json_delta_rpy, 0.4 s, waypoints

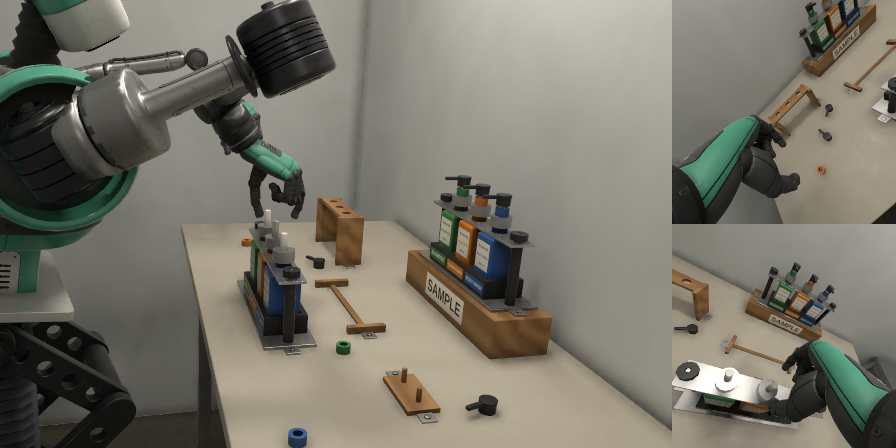R 431 -13 995, 6 11 -99, 90 -43 0, 30, tips 15 16 125, 15 78 126, 6 44 74, -10 41 66, -22 39 59. L 515 378 1035, 0 0 -100, -91 42 0, 29, tips 15 -17 125, 15 -77 126, 6 -44 74, -10 -40 66, -21 -39 60. Base. Camera -45 -1045 1293, 48 83 -27, 87 -49 6

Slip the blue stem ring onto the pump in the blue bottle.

{"right": {"position": {"x": 0.0, "y": 0.0, "z": -0.3}, "thumb": {"thumb_x": 0.2, "thumb_y": 0.0, "thumb_z": 0.0}, "index": {"index_x": 0.0, "index_y": -0.1, "index_z": 0.0}, "middle": {"middle_x": 0.0, "middle_y": -0.2, "middle_z": -0.4}, "ring": {"ring_x": 0.0, "ring_y": 0.0, "ring_z": -0.3}, "little": {"little_x": 0.6, "little_y": -0.5, "little_z": 0.2}}, "left": {"grip": 1.00, "thumb": {"thumb_x": -0.7, "thumb_y": 28.5, "thumb_z": -1.1}, "index": {"index_x": 6.6, "index_y": -28.0, "index_z": -1.0}, "middle": {"middle_x": -0.6, "middle_y": -59.0, "middle_z": 51.1}, "ring": {"ring_x": -0.1, "ring_y": -0.2, "ring_z": -0.8}, "little": {"little_x": 0.4, "little_y": -0.5, "little_z": -0.4}}, "base": {"forward": 0.1, "left": -0.1, "turn_left": 0.0}}
